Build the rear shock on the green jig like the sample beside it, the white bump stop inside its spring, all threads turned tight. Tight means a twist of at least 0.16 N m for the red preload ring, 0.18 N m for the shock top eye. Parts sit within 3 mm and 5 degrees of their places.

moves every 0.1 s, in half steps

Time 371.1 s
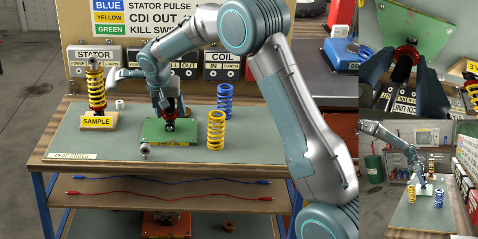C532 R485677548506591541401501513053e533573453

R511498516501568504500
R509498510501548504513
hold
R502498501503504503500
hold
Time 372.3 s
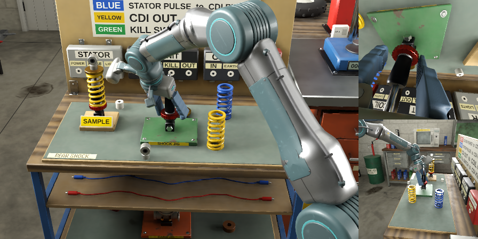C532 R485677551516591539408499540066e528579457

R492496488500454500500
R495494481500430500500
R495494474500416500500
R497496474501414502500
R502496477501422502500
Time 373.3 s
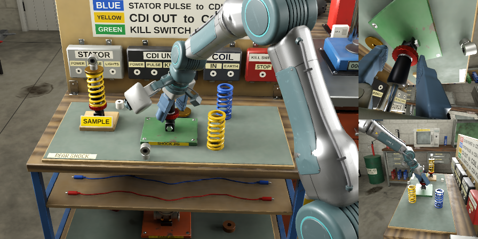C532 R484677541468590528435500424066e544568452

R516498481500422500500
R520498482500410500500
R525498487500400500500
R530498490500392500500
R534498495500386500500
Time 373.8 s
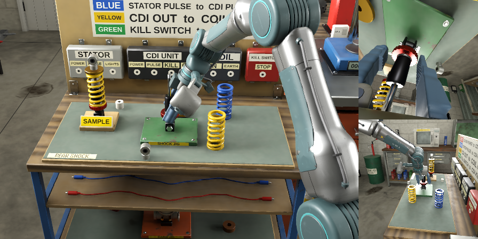C532 R490676537457590495512501401066e548574462

R534500501499384498500
R531500508501384498500
R528500513502384499500
R526500518502384499500
R521500523501384498500
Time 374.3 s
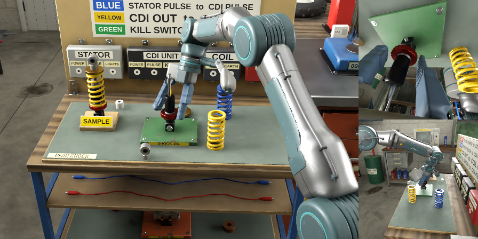C532 R498677540483591461593502462066e542593479

R513500525501396498500
R508500521501418498500
R503500512502446499460
R497498503502474499460
R493498498500494500460
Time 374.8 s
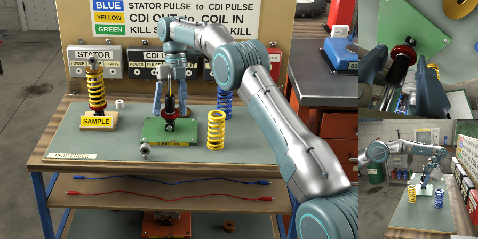C532 R499677545510591459597501525065e533609485

R497498497500500500500
R504498499500500500460
R504498499500500500490
R504498499502502499490
R504498499502502499490
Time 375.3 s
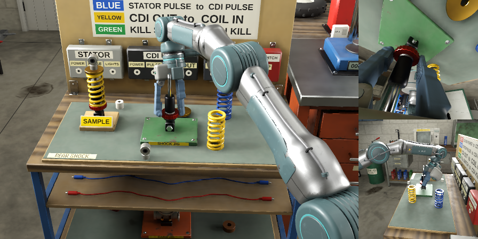C532 R498677545510591459597501525054e532610485

hold
hold
R504498499500500500500
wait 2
R504498493500524500500
R502498485500552500500
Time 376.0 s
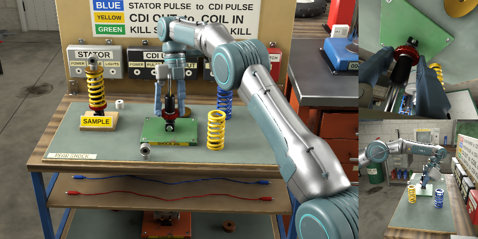C532 R498677544505591459599501514054e533608485

R498498478500582500500
R493498475500604500500
R487498475498614501500
R481496478496616501500
R477496484496616501500
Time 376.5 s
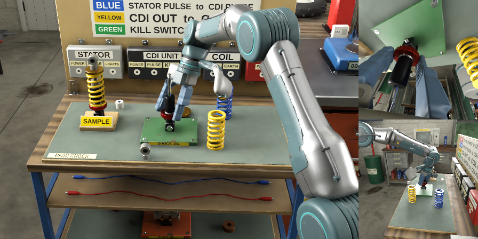C532 R494677539469591472569501428054e544587475

R476496490498618501500
R474496497498618501500
R476496503499616502500
R479496508499610502500
R482496511501604502500
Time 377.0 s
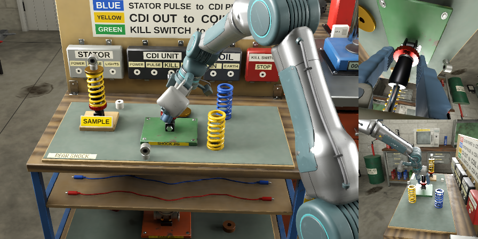C532 R487677539459591511473500404054e547571458

R485496514501592502500
R490496515501580502500
R492494515501572504500
R494494516501568504500
R496496516501568504500
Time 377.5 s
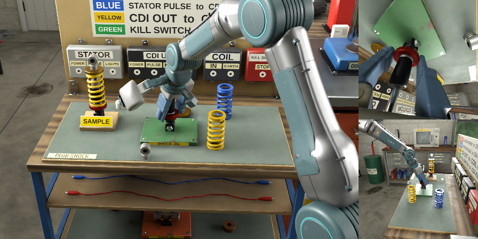C532 R484677543477591535417500445054e542568452

R499496517501566502500
R501496518501568502500
R503496520501576502500
R506498521501582502500
R510498520501580502500
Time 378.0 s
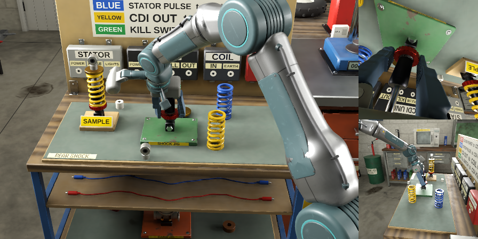C532 R485677548505591541401500511053e534573453

R511498518502570501500
R510498512502550499513
R508498506502524501500
hold
hold
